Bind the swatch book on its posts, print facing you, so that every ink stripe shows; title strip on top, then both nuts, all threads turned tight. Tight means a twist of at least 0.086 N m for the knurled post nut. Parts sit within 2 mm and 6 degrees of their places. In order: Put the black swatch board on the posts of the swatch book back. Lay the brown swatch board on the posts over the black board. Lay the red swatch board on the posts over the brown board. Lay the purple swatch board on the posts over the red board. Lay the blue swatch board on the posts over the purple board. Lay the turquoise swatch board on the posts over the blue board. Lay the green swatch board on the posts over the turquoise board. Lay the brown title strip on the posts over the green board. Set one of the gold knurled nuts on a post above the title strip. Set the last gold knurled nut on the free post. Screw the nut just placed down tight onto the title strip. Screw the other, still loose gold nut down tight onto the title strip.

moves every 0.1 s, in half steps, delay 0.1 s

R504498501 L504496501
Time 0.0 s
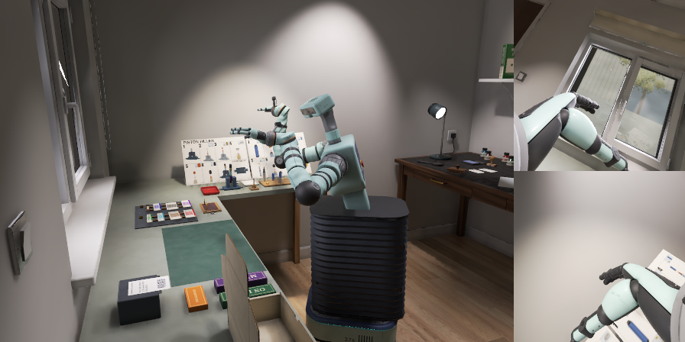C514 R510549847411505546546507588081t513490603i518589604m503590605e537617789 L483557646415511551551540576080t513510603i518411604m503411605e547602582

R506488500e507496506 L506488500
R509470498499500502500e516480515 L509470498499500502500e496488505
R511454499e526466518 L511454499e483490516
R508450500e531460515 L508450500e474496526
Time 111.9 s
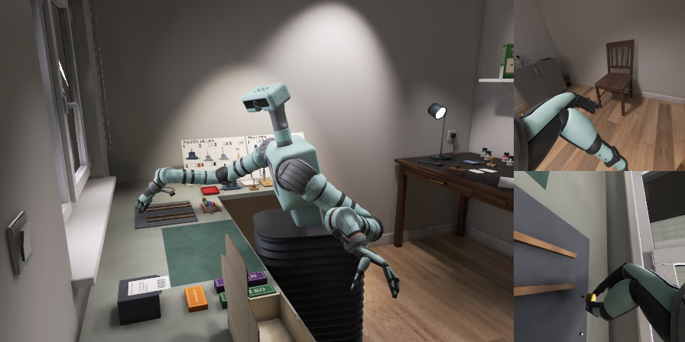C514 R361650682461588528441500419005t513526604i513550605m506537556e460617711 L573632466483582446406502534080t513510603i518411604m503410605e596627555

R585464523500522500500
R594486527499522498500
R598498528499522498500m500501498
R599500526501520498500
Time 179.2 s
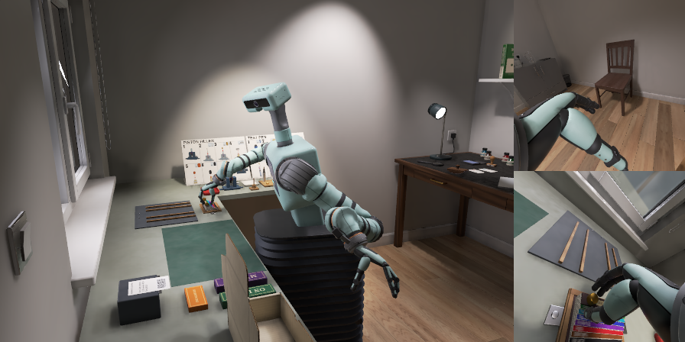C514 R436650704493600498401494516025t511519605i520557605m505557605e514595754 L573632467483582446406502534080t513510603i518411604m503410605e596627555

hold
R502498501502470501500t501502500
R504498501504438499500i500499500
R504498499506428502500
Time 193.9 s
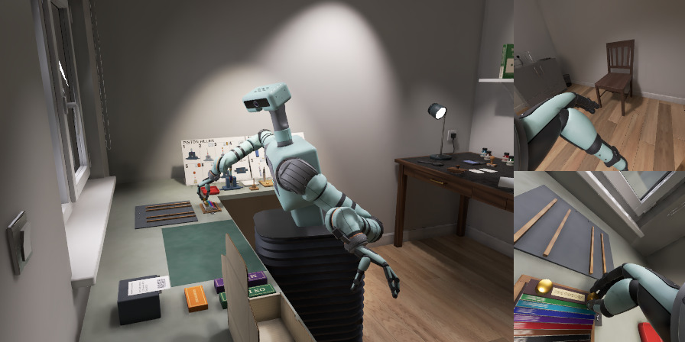C514 R431650722501600500405501533009t513529605i520551606m505551605e511580754 L573632466483582446406502534080t513510603i518411604m503410605e596627555

R500496500502560501500t500503500i499498500m500499500
R500496500502512501500t500500501i499501500m500501500
R504498501501460498500t501500500i499503500m500502500
R504498501499414498500t501500499i500503500m500503500e549428512 Le500500500
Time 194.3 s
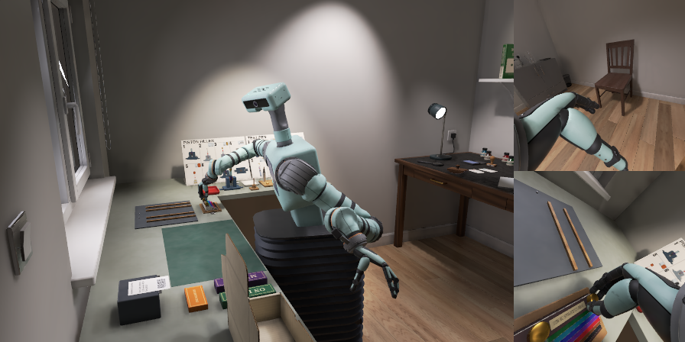C514 R430650722500600501430499571011t512527605i520550606m505551605e503590753 L573632466483582446406502534080t513510603i518411604m503410605e596628555

R502498499498394499500t500499499i500503500m500504500
R502496499500394500500t500495499i500505500m500506500
R501494498499412502500m500503500
R499496498498434501500t500497500i499503499
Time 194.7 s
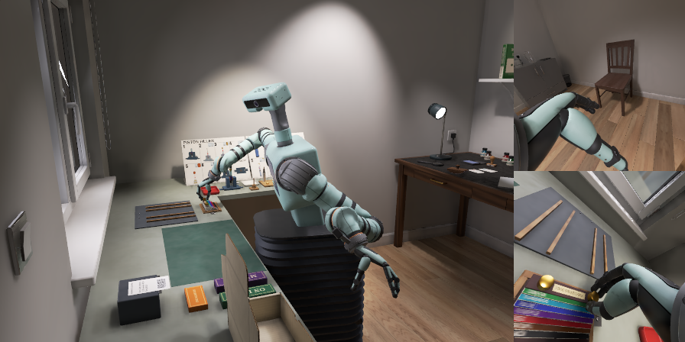C514 R431650722501600501400501508017t513525604i520555606m505555605e512573754 L574631467482582446406502534080t513510603i518411604m503410605e596628555

R499496498498444499500i500500499
R498496499500446500500i500499500m501499500
R499494504499444502500e503518505
R499494502499440502500e522570519
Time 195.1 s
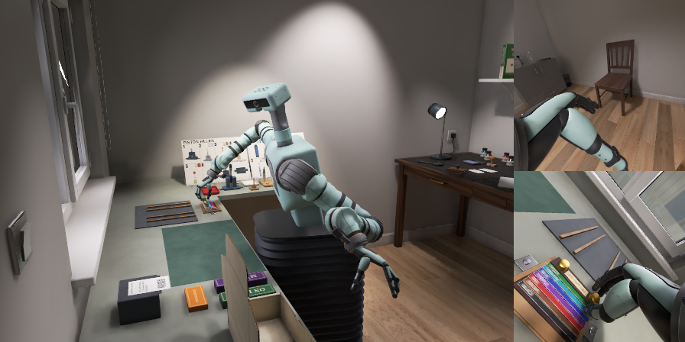C514 R431650722501600501408501462022t513522604i520557605m505557605e508564751 L573632466483582446406502534080t513510603i518411604m503410605e596628555

R501496496498438501500
R501496496498428499500
R501498496500408500500
R501498496500396500500
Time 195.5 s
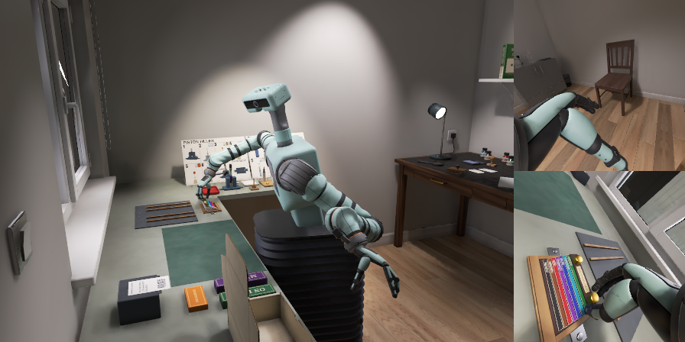C514 R431650722500600500437500423021t513522604i520556606m506556605e511582754 L573631467482582446406502534080t513510603i518411604m503410605e596628555

R501496498501394498500
R500496500502392499500t500505500i500494500m500495500
R502496501502392499500
R502494501502418499500t500505500i500493500m500495500
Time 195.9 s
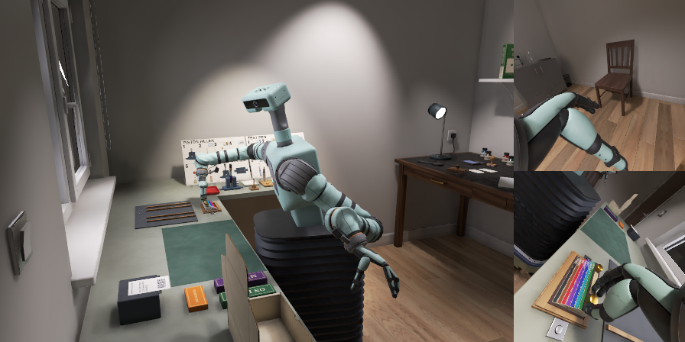C514 R431650722499600499523499403017t513524605i520554606m506554605e491597748 L573631467483582446406502534080t513510603i518411604m503410605e596628555

R502494501502462499500t500499500i500493500m500495500
R504496501i500493500m500495500
Rt500502500i500497499m500499500
R502498501502528501500t501508498i499497498m499499499
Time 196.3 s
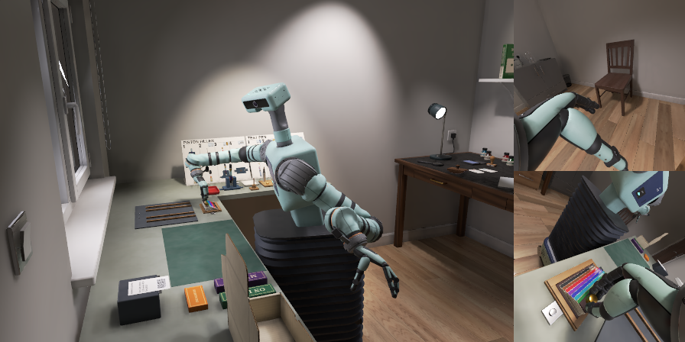C514 R431649722500600500549500413012t513523605i521548607m506549606e488598746 L573632466483582446406502534080t513510603i518411604m503410605e596628555

R502498501502570501500t501513497i499497498m499498498
R504498501500596500500t501515496i499495498m499496498
R504496501500606500500t502513496
R502496501499608502500i498494498m500494498
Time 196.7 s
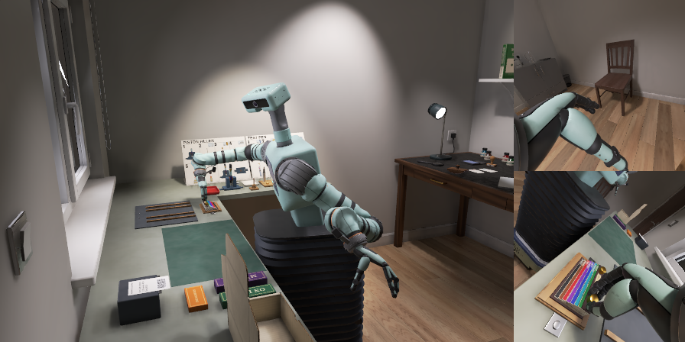C514 R431650722500600501506501400010t512527604i521548606m505550605e497595750 L573631467483582446406502534080t513510603i518411604m503410605e596628555

R502498501499608502500t503511497m500494497
R502498501499598502500e540408507
R502496501501582502500
R503498503502572501500e494404486
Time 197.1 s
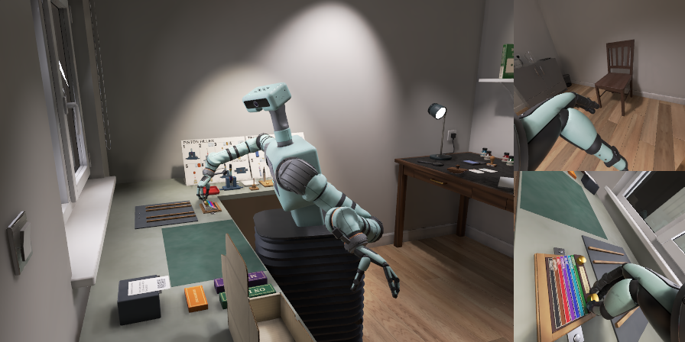C514 R431650722500600501433501426009t512527604i520549606m505550605e511580754 L574632467483582446406502534080t513510603i518411604m503410605e596627555

R502500501500566500500
R502500494498558499500t501509497i498491497m500493497
R503498497498554501500e509506505
R504498501499556502500e518536511
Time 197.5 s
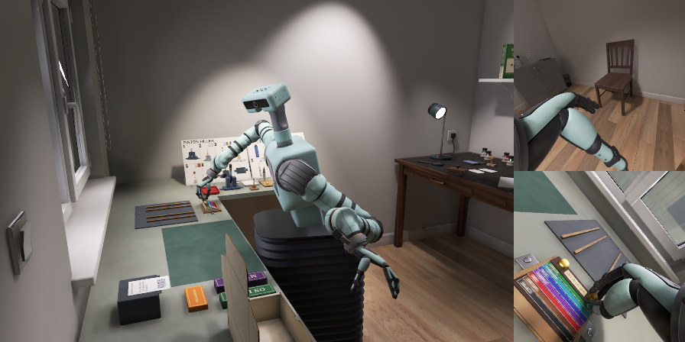C514 R431650722501600500404501473009t513528604i520549606m505550605e510566752 L573632466483582446406502534080t513510603i518411604m503410605e596628555

R504498501502566501500e518560516
R502498501502586501500
R502498501501602502500
R502498501501608502500
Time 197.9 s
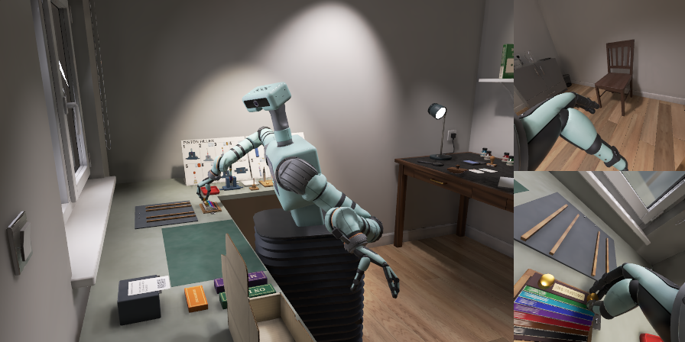C514 R431650722501600500402501521009t513528604i521549606m505550605e511576754 L573632466483582446406502534080t513510603i518411604m503410605e596627555

R501496498502586501500t500505499i499495499m500497499
R501496498502542499500t499501500i500499500m500501500
R502498499501492498500t499500500i500501500m500502500
R504498501500438500500t500500499i500503500m500502500
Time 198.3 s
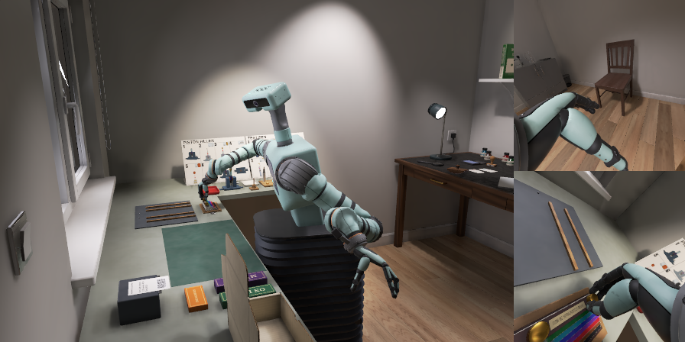C514 R430650722500600500430500571011t512526605i521549606m505551605e504589753 L573632466483582446406502534080t513510603i518411604m503410605e596627555

R504498501500404500500t501499500i500503500m500502500
R504496499500392500500t500498500i500503500m500503500e535406500
R502496499500400500500t500496500i500506499m500504500
R499496498499422502500t500497500i499505498
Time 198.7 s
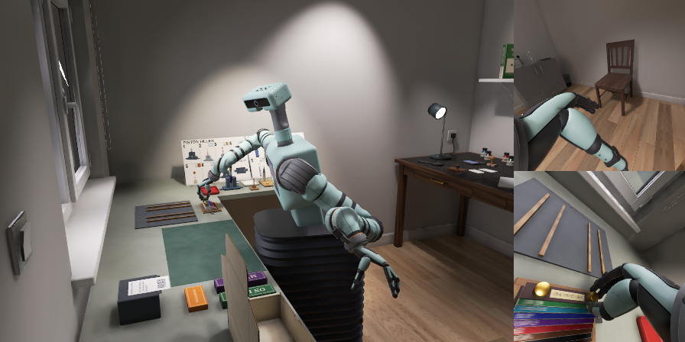C514 R431650722501600500402501519015t513525604i521554607m505553605e511574754 L574632467482582446406502534080t513510603i518411604m503410605e596628555

R499496498498440501500
R500496500498448499500i499500500
R499496502500448500500e487490494
R499496504501446502500e504526507
